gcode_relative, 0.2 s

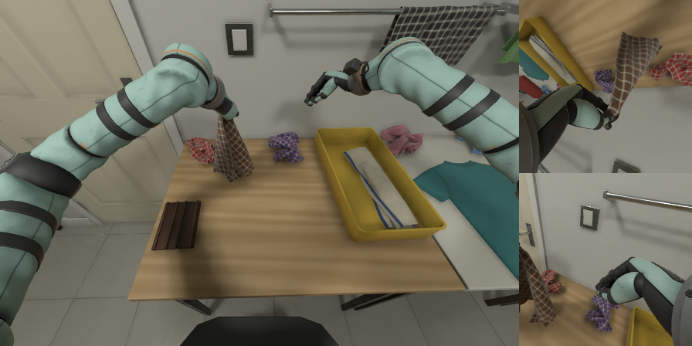R 622 -135 312, 7 59 -81, 99 8 14, 0, tips 13 39 103, 18 45 106, 4 42 105. L 619 93 311, 94 20 -26, 5 70 71, 0, tips 14 -41 102, 19 -46 107, 4 -30 100. Base. Head 0 40. Camera 150 -1 557, 67 0 -74, 0 -100 0

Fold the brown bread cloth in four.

T2 G91 G1 X0.0 Y0.0 Z0.0 A0.0 B0.0 C0.0 S0.1
